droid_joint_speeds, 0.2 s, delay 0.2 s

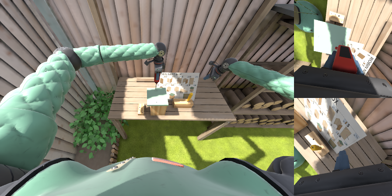R joints 59 71 -71 97 83 -55 -41, 803 -517 1064, 36 24 -90, 86 -45 23, 0. L joints 82 21 -90 97 82 -86 -13, 747 -85 1133, 0 -2 -100, 100 1 0, 42. Torso joints 891. Base. Head 0 52. Camera 137 -6 1643, 61 0 -79, 0 -100 0

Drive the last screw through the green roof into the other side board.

[0.00, 0.00, 0.00, 0.00, 0.00, 0.00, 0.00, 1.00, -0.01, -0.01, -0.01, -0.01, -0.01, 0.01, 0.00, 0.70, 0.000, 0.000, 0.000, 0.00, 0.00, 0.00]
